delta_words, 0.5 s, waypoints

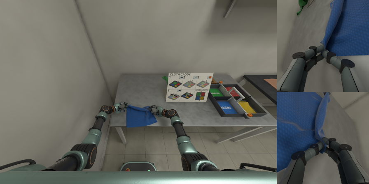R 114 756 450, -62 55 56, 0 -71 70, 0, tips 0 -7 146, 12 5 148, -12 3 148. L -117 756 486, 61 55 57, 5 70 -72, 0, tips 0 6 145, 12 -5 146, -12 -4 147. Base. Head 0 49. Camera 1595, 0 75 66, 100 0 0

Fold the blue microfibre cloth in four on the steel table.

R near 1 tipaway 0t500524486i500480489m500481490 L right 1 down 1 away 2 tipaway 0t500478488i500515492m500518491 B500500500
